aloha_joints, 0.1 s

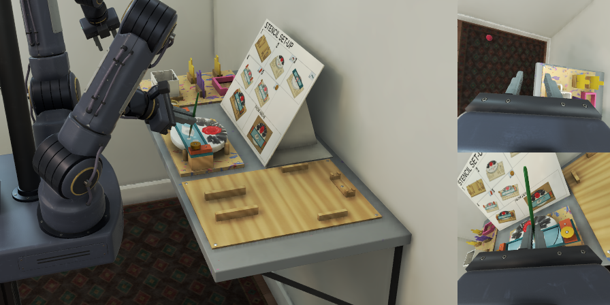R joints -29 40 33 134 59 -70 -11, 383 65 120, 85 24 -47, -2 -87 -49, 5. L joints 79 -10 19 112 -17 27 -136, 248 599 165, 23 49 -84, 96 0 27, 45. Torso joints 447. Base. Camera 42 -1453 838, 25 85 -47, 96 -29 -1
[1.377, -0.172, 0.326, 1.959, -0.293, 0.478, -2.372, 0.41, -0.508, 0.701, 0.584, 2.344, 1.036, -1.222, -0.198, 0.04, 0.447, 0.000, 0.000, 0.000]

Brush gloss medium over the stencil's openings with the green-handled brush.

[1.377, -0.172, 0.326, 1.960, -0.294, 0.478, -2.372, 0.41, -0.501, 0.699, 0.581, 2.350, 1.032, -1.218, -0.197, 0.00, 0.447, 0.000, 0.000, 0.000]
